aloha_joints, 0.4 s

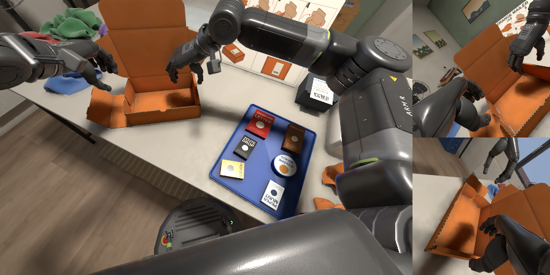R joints 99 37 -84 97 87 -57 -15, 558 -57 888, 21 -6 -98, 31 95 1, 68, tips 15 5 124, 21 88 126, 4 88 125, -13 89 122, -27 87 110. L joints 83 54 -58 122 56 -72 47, 529 157 952, 23 -13 -97, -92 30 -26, 39, tips 15 -20 124, 21 -74 125, 4 -74 125, -12 -75 122, -27 -77 109. Torso joints 182. Base. Camera 145 -16 1244, 45 -14 -88, -22 -97 4
[1.453, 0.941, -1.011, 2.134, 0.984, -1.262, 0.825, 0.41, 0.015, -0.020, 0.124, 0.021, -0.074, 0.125, 0.004, -0.074, 0.125, -0.012, -0.075, 0.122, -0.027, -0.077, 0.109, 1.719, 0.638, -1.457, 1.695, 1.515, -0.992, -0.262, 0.71, 0.015, 0.005, 0.124, 0.021, 0.088, 0.126, 0.004, 0.088, 0.125, -0.013, 0.089, 0.122, -0.027, 0.087, 0.110, 0.182, 0.000, 0.000, 0.000]

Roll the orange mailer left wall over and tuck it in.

[1.405, 1.003, -0.998, 2.112, 0.932, -1.163, 0.841, 0.41, 0.015, -0.020, 0.125, 0.021, -0.074, 0.125, 0.004, -0.074, 0.125, -0.012, -0.075, 0.122, -0.028, -0.076, 0.109, 1.754, 0.563, -1.504, 1.770, 1.265, -1.049, 0.257, 0.70, 0.015, 0.005, 0.124, 0.021, 0.089, 0.126, 0.004, 0.088, 0.125, -0.013, 0.089, 0.122, -0.028, 0.090, 0.108, 0.182, 0.000, 0.000, 0.000]
